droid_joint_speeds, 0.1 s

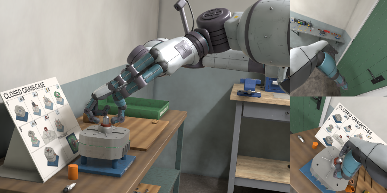R joints 116 28 -90 107 55 -74 69, 733 77 1008, 0 1 -100, 96 27 0, 20, tips 24 30 134, 25 86 135, 9 54 92. L joints 78 114 -41 138 49 -78 153, 533 590 1235, 79 4 -61, 8 -100 4, 119, tips 21 14 152, 30 -130 154, 6 -130 154. Torso joints 439. Base. Camera 272 1553 1380, 21 -96 -17, -97 -23 7

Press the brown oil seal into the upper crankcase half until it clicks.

[0.00, 0.00, 0.01, 0.00, 0.01, -0.01, -0.01, 0.83, 0.000, 0.000, 0.000, 0.000, 0.000, 0.000, 0.000, 0.000, 0.000, 0.00, -0.01, 0.00, 0.00, 0.00, 0.00, 0.00, 0.00, 0.000, 0.000, 0.000, 0.000, 0.000, 0.000, 0.000, 0.000, 0.000, 0.000, 0.000, 0.000, 0.00]
